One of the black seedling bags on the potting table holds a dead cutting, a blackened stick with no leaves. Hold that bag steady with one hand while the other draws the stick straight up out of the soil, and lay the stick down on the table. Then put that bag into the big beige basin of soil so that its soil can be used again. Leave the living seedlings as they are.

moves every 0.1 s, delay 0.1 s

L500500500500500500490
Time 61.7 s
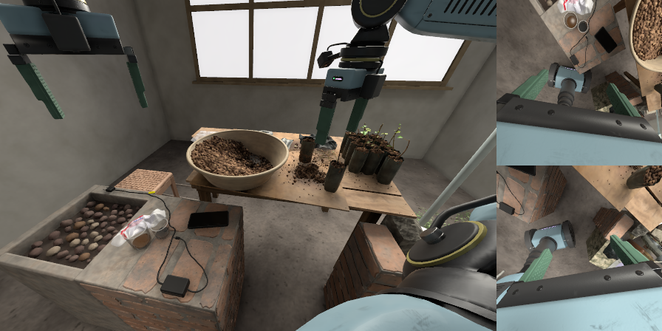C533 R549534335499600500582500557110e609495294 L437519324501600500582500557110e433487253

R502502501501501500500 L500502501501501500500
R504505503503502501500 L501504502503502500500
R509511507507503502500 L503507504506503500500e484494489
R514516511510505504500 L506511506510505500500e477492485
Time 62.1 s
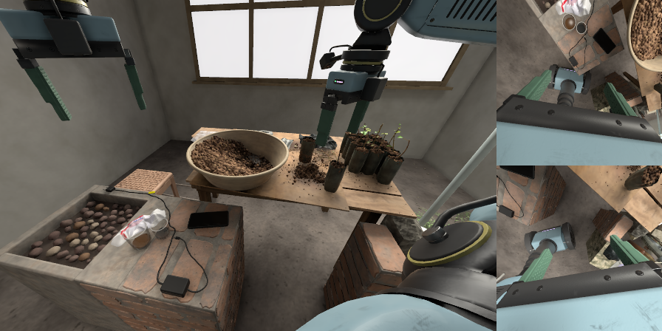C533 R550536336499600504584499555110e611496293 L437520325500600503583498555100e431486252

R517521513513507505500 L507514508513507500500e476492481
R519524515515508505500 L508516508516508500500e477491479
R521525516517508505500 L509517509517508500500
R523525516517508505500 L509517509517509499500
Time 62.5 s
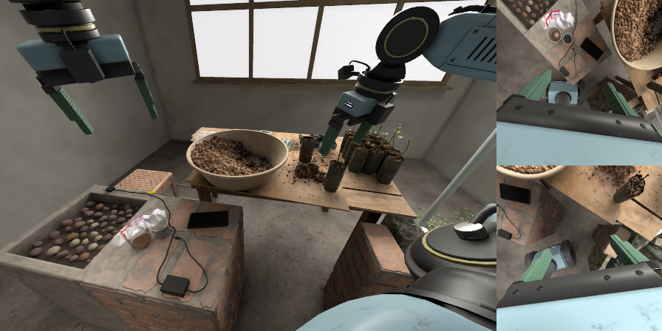C533 R558545343493597524589495545110e619507287 L441526328502597523588488545100e422482245

R523525517516508505500 L509517509516509499500
R523525517516509505500 L509518509516509500500
R523524516517509505500 L509517510517508500500
R524524515517509505500 L509516509517508500500
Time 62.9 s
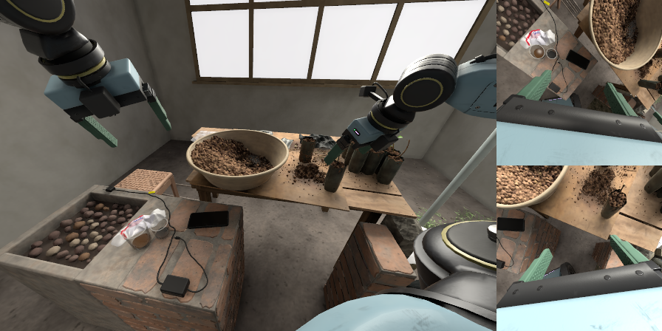C533 R568556350490587549595493532110e624510271 L445534332507589546593478529100e413482239

R524523516516509505500 L509516508517509500500e491499492
R523523516516509505500 L510517509517509500500e495498494
R524523516517508505500 L510516509517509500500e500497496
R524523515517508506500 L510516509517508500500e505496499
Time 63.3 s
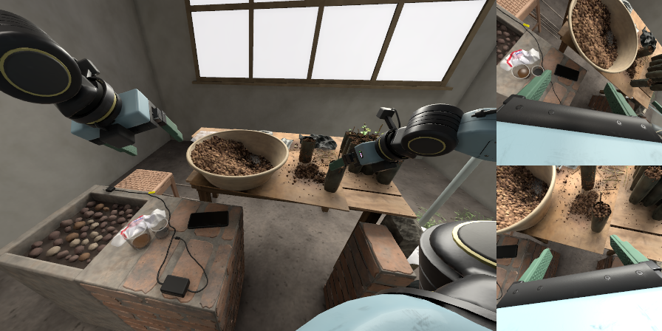C533 R579568358492569572599494516110e627516259 L449542336515572568596473508100e409481235

R521522514514508505500 L509514507515508500500e505498502
R516521512511506503500 L509512505512507499500e495507504
R512520510509505502500 L507511504510506499500e479523507
R510523510507504502500 L508512505512507500500e464543510
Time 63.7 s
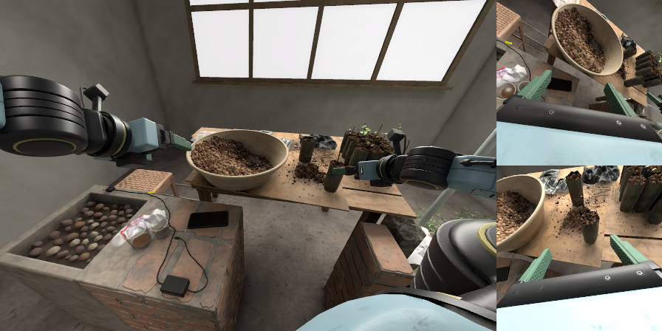C533 R586576363495556583600498507110e629527257 L453547338523559577596472494100e409482236

R508529512505503502500 L509513507515508500500
R505529511503502501500 L509514508517508500500
R502522507 L509514508518508500500
R501513503 L510514507518509500500
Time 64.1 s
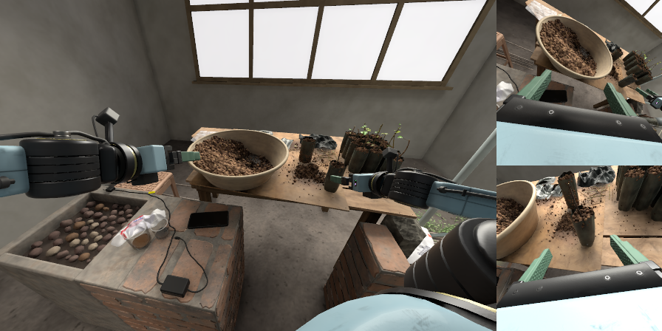C533 R589588367497550587600500503110e629540258 L457553341532542585594475477100e394504240

R500505501500500500500 L510515506517509500500
L510515506517509500500
L511515505517509500500
L511515505517509500500
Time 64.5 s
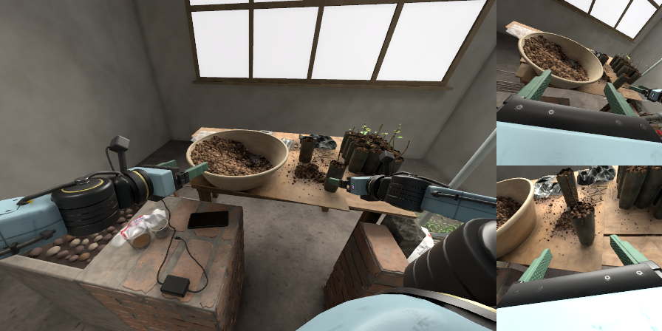C533 R589590368497550587600500503110e629543259 L462561344545517588589484457100e387540242

L511515505518509500500
L510515504517508500500
L509514503514507500500
L507511502511506500500
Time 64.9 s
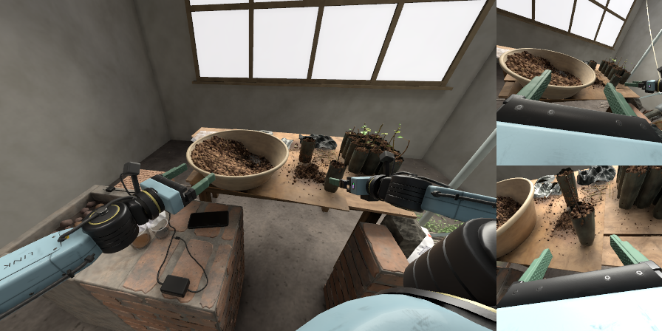C533 R589590368497550587600500503110e629542259 L466566346555498584584494445100e391563240

L506507502508504499500
L503504501505502499500
hold
hold
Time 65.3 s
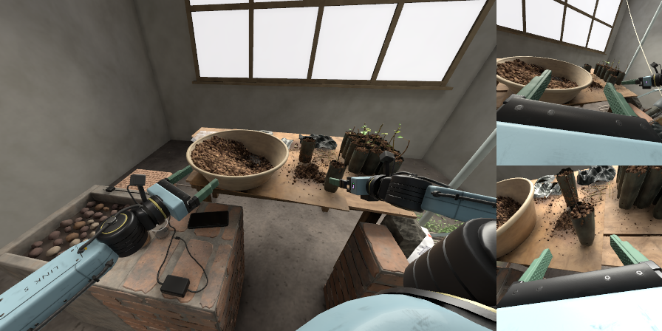C533 R589590368497550587600500503110e629542259 L468569346559489580581500441100e399578237

hold
R501502505501500500494
R503504511502500500500
R505507519503500500494
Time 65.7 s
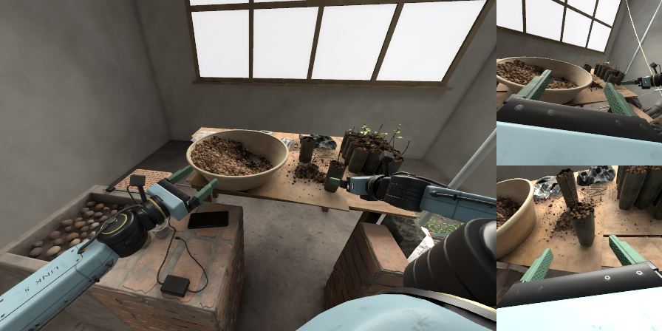C533 R590591369497549587600500503104e629543260 L468569346559489580581500441100e399578237

R506510527505500500500
R506511532506500500500
R505511534506500500500
R502510534505500500500
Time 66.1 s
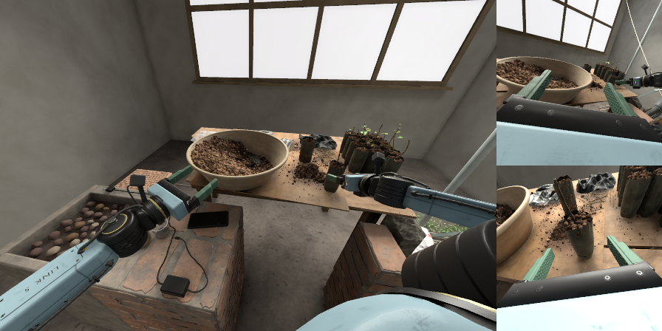C533 R592595383497542591600500503100e627551270 L468569346559489580581500441100e399578237

R500509533505500500500
R499507529505500500500
R500506524504500501500
R500504517
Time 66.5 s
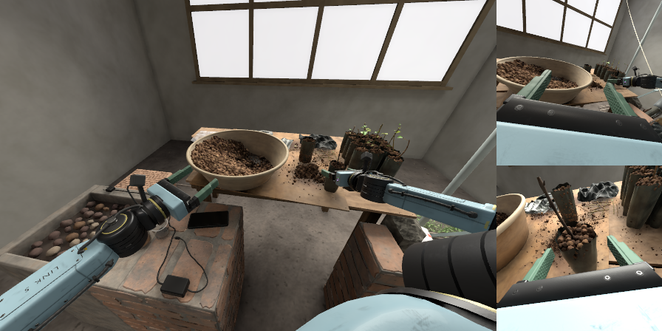C533 R592598395497536593600500503100e625556278 L468569346559490580581500441100e399578237

R499502511501500500500
R499501505
hold
hold
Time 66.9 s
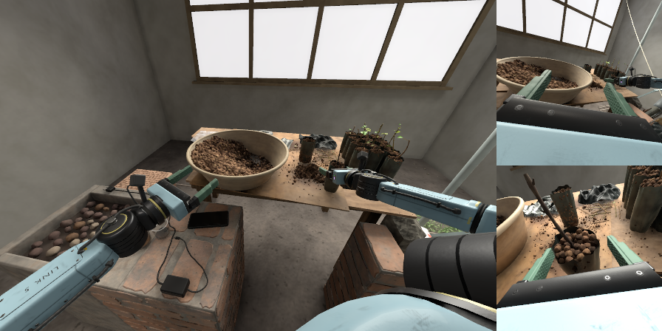C533 R592599399497534594600500503100e623559282 L468569346559489580581500441100e399578237

R500500499500500500494
hold
R500500500500500500494
hold
R500500500500500500494
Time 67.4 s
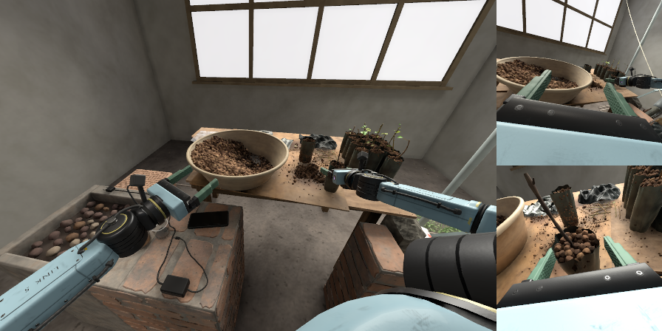C533 R592599399497534594600500503089e623559282 L468569346559489580581500441100e399578237

hold
R500500500500500500494
hold
R500500500500500500494
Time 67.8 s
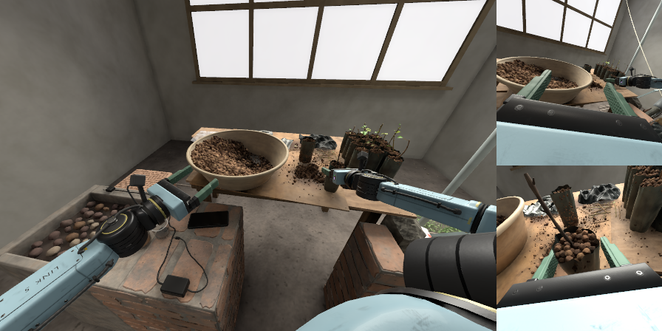C533 R592599399497534594600500503077e623559282 L468569346559489580581500441100e399578237

hold
R500500500500500500494
hold
R500500500500500500494
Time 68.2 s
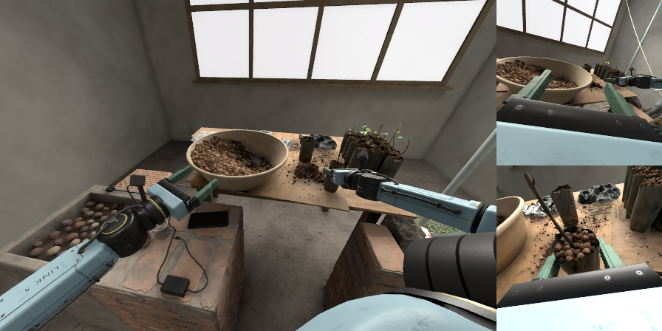C533 R592599399497534594600500503065e623559282 L468569346559489580581500441100e399578237

hold
R500501500500500500494
hold
hold
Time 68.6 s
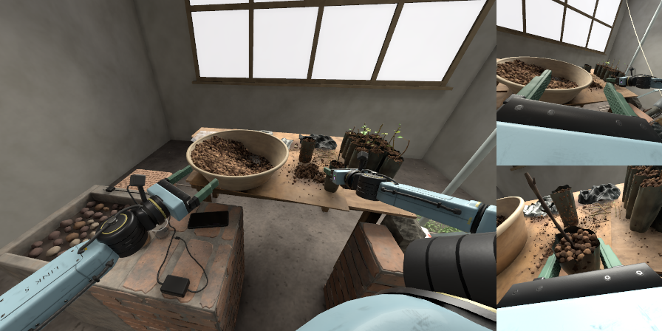C533 R592599399497534594600500503061e623559282 L468569346559489580581500441100e399578237

hold
hold
hold
hold
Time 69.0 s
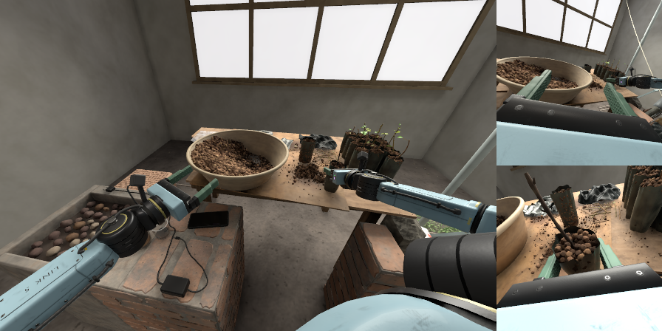C533 R592599399497534594600500503061e623559282 L468569346559489580581500441100e399578237

hold
R501499500
R501496500
R499490500
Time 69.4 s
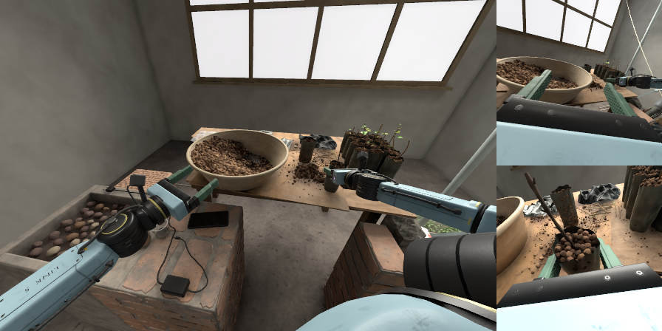C533 R592599399497534594600500503061e623559282 L468569346559489580581500441100e399578237

R493482499500498500500
R485475496500495500500
R474472493501492500500
R464473490501489500500
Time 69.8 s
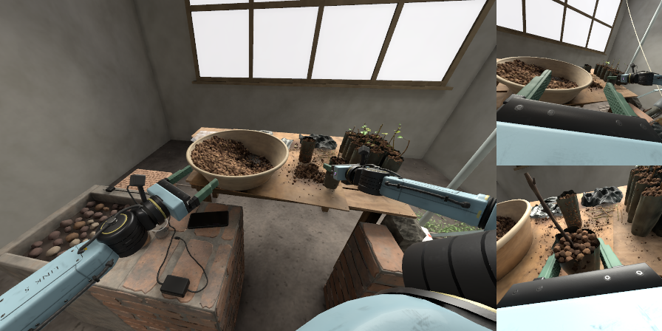C533 R589593398494535594600500506061e625554282 L468569346559489580581500441100e399578237

R456475487500486500500
R452477485500485500500
R450478485500484500500e499489507
R450479485500484500500e499489508
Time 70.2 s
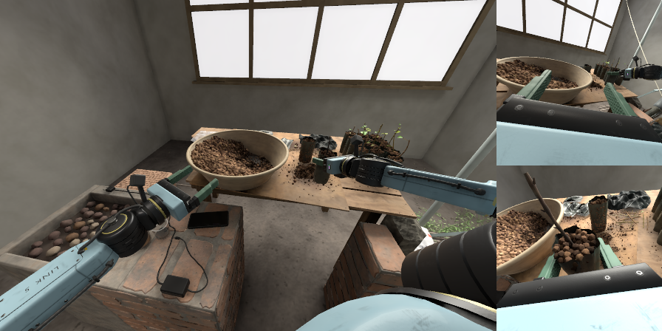C533 R569581392474534590596500528061e626546283 L468569346559489580581500441100e399578237

R450478484500484500500
R450479484500484500500
R450479484500484500500
R451479484500484500500
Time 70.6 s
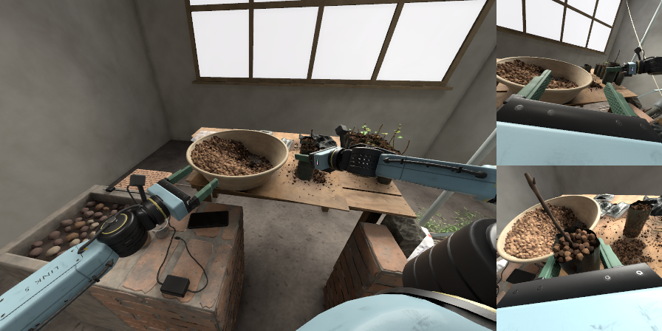C533 R547572385453535581586500550061e624539289 L468569346559489580581500441100e399578237

R450479483501484501500
R450481483501484501500
R450485483500484500500
R449488482500485500500
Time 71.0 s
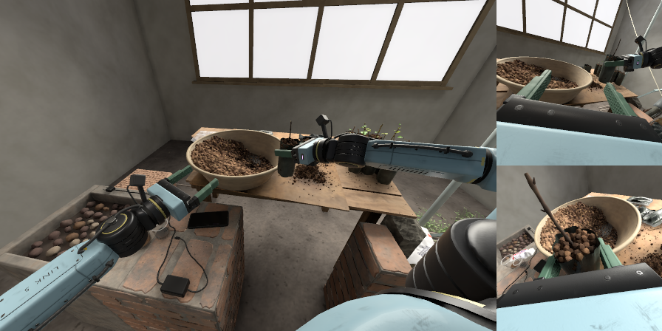C533 R525564378435534568572500570061e620535298 L468569346559489580581500441100e399578237

R448492482500485500500
R448494481500485500500
R448496481500485500500
R449496481500485500500 L500500500
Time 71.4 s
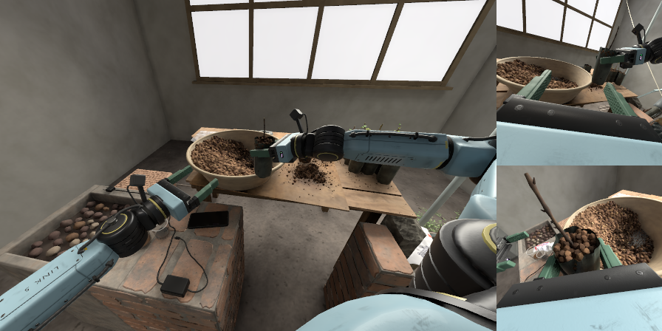C533 R505561371423534553557500582061e614536308 L468569346559489580581500441100e399578237

R449495482500484500500
R449496482500485500500e469500530 Le500500500
R454496483500487500500
R461496485500488500500
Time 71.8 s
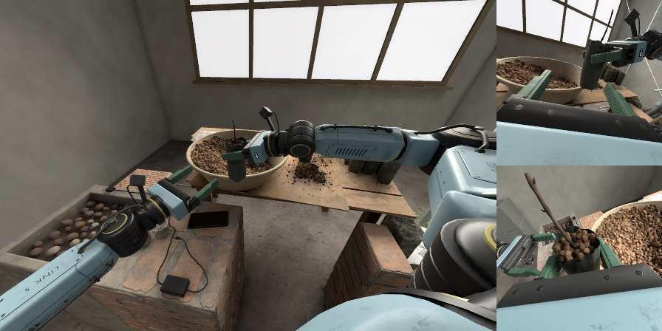C533 R482559363412534534536500593061e601538321 L468569346559489580581500441100e399578237

R473498489500491500500
R484498494501495500500
R493499497
hold
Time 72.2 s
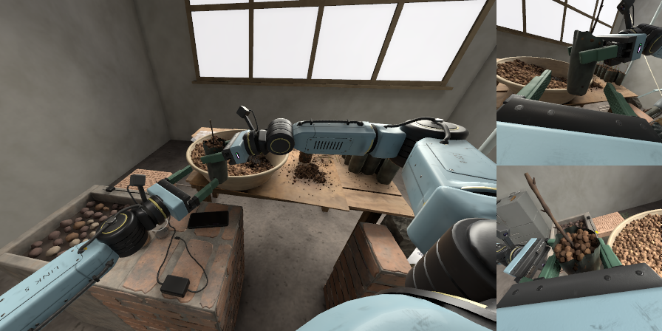C533 R469558359409534522523500597061e592537328 L468569346559489580581500441100e399578237

R500499499
hold
hold
L503500503
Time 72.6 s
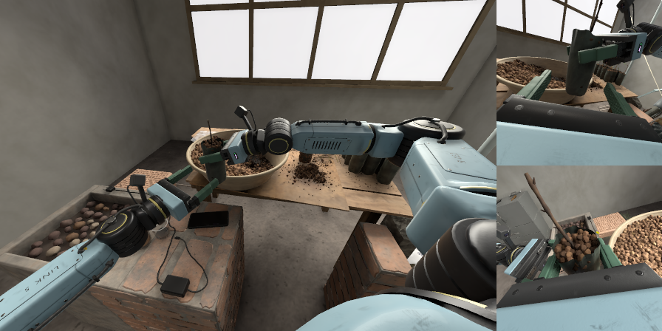C533 R469558358409534522523499597061e592537329 L468569346559489580581500441100e399578237

L506501508500500500493
L511502515
L515502521500500500493
L518502523500500500495
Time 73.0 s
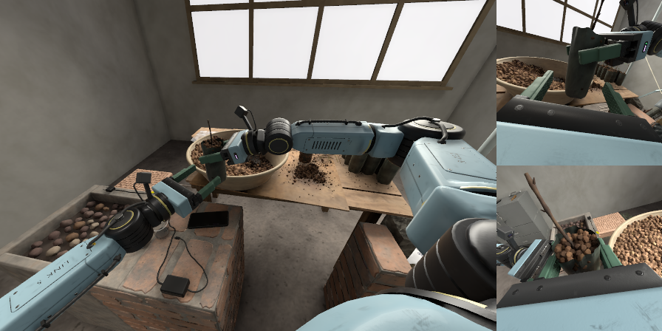C533 R469558358409534522523499597061e592537329 L471569351559489580581500441092e404578243

L517502522
L513501517
L508501511
L503501505
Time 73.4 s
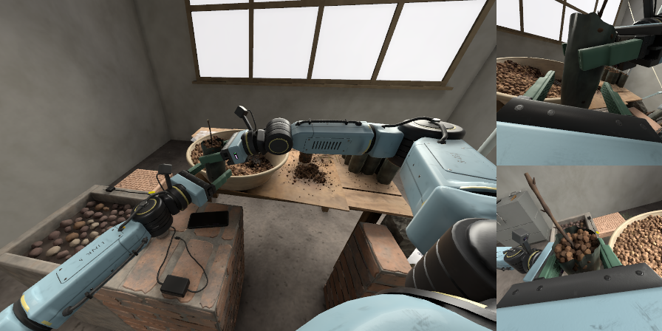C533 R469558358409534522523499597061e591537328 L477570359559489580580500441088e411578248

L501500501
hold
L500500499500500500493
hold
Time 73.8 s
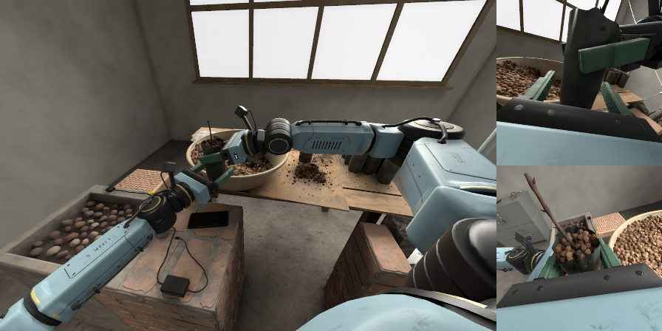C533 R469558358409534522523499597061e592537328 L478570360559489580581500441088e413578249

L500500500500500500493
L500500500500500500493
hold
L500500500500500500493
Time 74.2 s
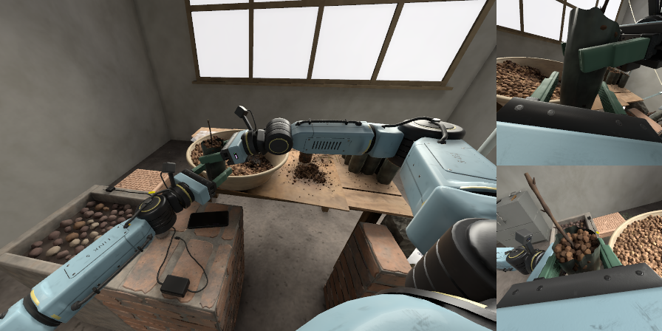C533 R469558358409534522523499597061e592537328 L478570360559489580581500441074e413578249

hold
L500500500500500500493
hold
L500500500500500500493
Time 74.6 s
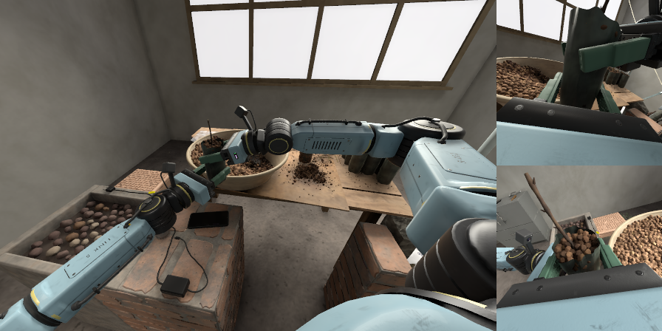C533 R469558358409534522523499597061e592537328 L478570360559489580581500441060e413578249

hold
hold
hold
L500500500500500500493
L500500500500500500504
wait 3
R500500500499499500500
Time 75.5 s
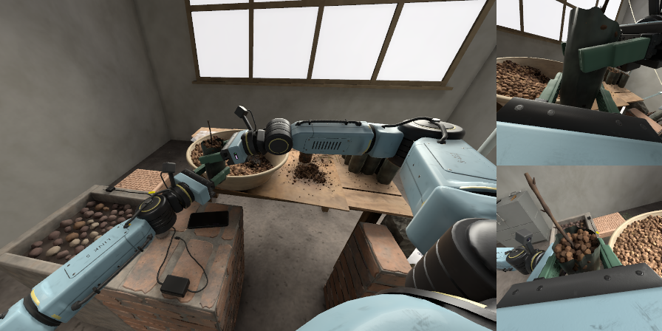C533 R469558358409534522523499597061e591537329 L478570360559489580581500441059e413578249

hold
hold
hold
R500500499500500500521
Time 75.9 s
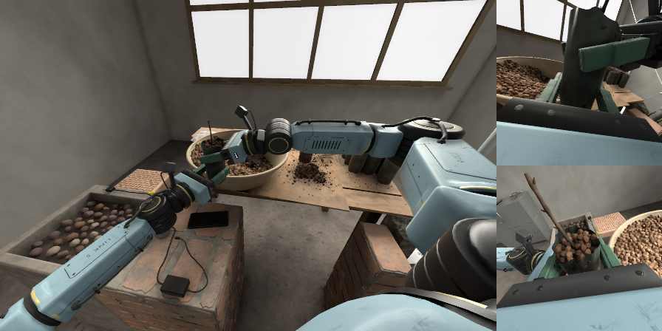C533 R469558359409534521523500597061e591537329 L478570360558490580581499441059e413578249

hold
hold
hold
R501497500500500501500
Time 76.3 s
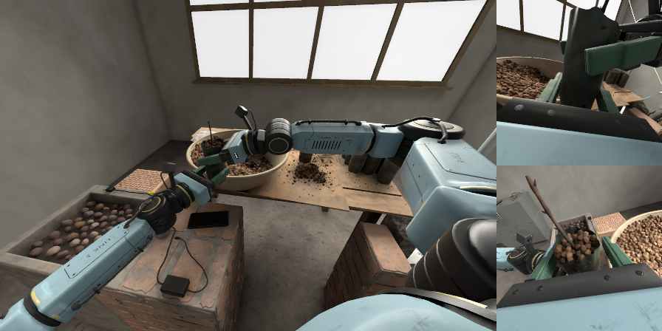C533 R469558358409534522523500597082e592537328 L478571360559490580581500441059e413578249

R502492499501500503500
R503483499502500506500
R505473499502500509500
R506466499502500511500
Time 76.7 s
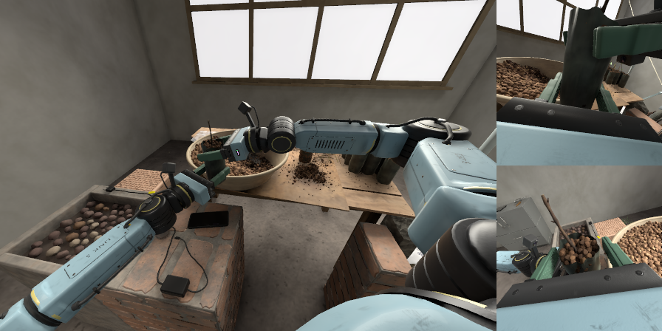C533 R470553358407528522523500597082e593537328 L478571360559489580581500441059e413578249

R506463498503500513500
R506469498503500511494
R504479499502500507500
R502488500501500504500
